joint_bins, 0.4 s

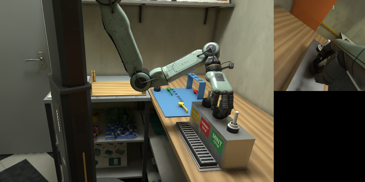R joints 37 16 105 -43 -110 65, 393 -403 168, -3 -4 -100, -53 -85 5, 44, tips 10 25 148, 31 89 150, 7 87 150, -13 49 71. Torso joints 771. Base. Camera -309 -800 533, 53 77 -37, 83 -56 3

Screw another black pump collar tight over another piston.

129 129 146 129 125 102 115 129 122 128 128 132 128 128 133 128 128 128 128 128 128 128 128
